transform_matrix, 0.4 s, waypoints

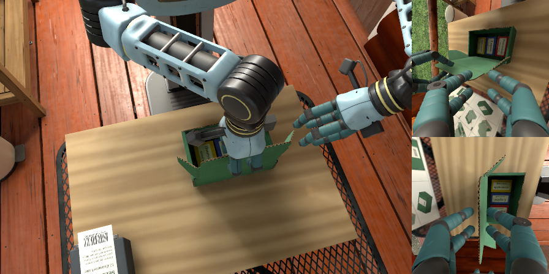R 583 -21 990, 4 1 -100, -100 0 -4, 21, tips 19 -19 131, 19 18 131, -19 18 131, -19 -18 131. L 577 123 1006, -9 -60 -79, -7 80 -60, 26, tips 19 21 131, 19 -21 131, -19 -21 131, -19 21 131. Base. Camera 773 -133 1560, -39 10 -92, 24 97 0
right matrix: 0.000 -0.999 0.040 0.583 -1.000 0.000 0.014 -0.021 -0.014 -0.040 -0.999 0.990; gripper: 0.021; thumb: 0.019 -0.019 0.131; index: 0.019 0.018 0.131; middle: -0.019 0.018 0.131; ring: -0.019 -0.018 0.131
left matrix: -0.994 -0.073 -0.086 0.577 -0.007 0.800 -0.601 0.123 0.112 -0.596 -0.795 1.006; gripper: 0.026; thumb: 0.019 0.021 0.131; index: 0.019 -0.021 0.131; middle: -0.019 -0.021 0.131; ring: -0.019 0.021 0.131
base: 0.000 0.000 0.000

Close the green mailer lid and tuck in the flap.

right matrix: -0.004 -0.996 0.084 0.577 -1.000 0.004 -0.004 -0.021 0.003 -0.084 -0.996 0.990; gripper: 0.010; thumb: 0.019 -0.013 0.131; index: 0.019 0.013 0.131; middle: -0.019 0.011 0.131; ring: -0.019 -0.011 0.131
left matrix: -0.995 -0.065 -0.081 0.577 -0.004 0.803 -0.595 0.122 0.103 -0.592 -0.799 1.006; gripper: 0.027; middle: -0.019 -0.022 0.131; ring: -0.019 0.022 0.131
base: 0.000 0.001 0.001
